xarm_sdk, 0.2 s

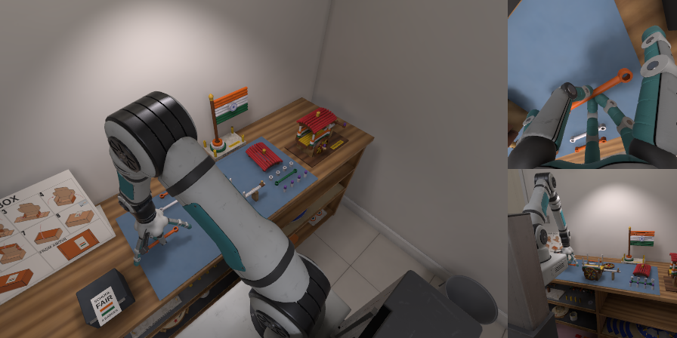R 529 130 69, 0 0 -100, 100 3 0, 8, tips 0 -12 147, 100 -33 139, 7 10 147, -7 10 146, -101 -33 138. Base. Camera 3 137 887, 51 -43 -74, -65 -76 0
arm.set_servo_cartesian([529.5, 129.8, 68.7, 179.8, 0.0, 91.9])
arm.set_gripper_position(43)
arm.move_thumb(0.0, -11.8, 146.5)
arm.move_index(100.3, -32.5, 138.8)
arm.move_middle(7.2, 10.0, 146.6)
arm.move_ring(-6.8, 9.8, 146.4)
arm.move_little(-100.8, -32.8, 138.3)
base.move(0.0, 0.0, 0.0)

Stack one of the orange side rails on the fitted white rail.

arm.set_servo_cartesian([521.0, 107.2, 107.8, 180.0, 0.0, 91.9])
arm.set_gripper_position(0)
arm.move_thumb(0.0, -2.4, 141.5)
arm.move_index(93.3, -30.5, 142.7)
arm.move_middle(3.2, 3.8, 142.6)
arm.move_ring(-3.8, 2.8, 142.4)
arm.move_little(-93.8, -30.8, 142.3)
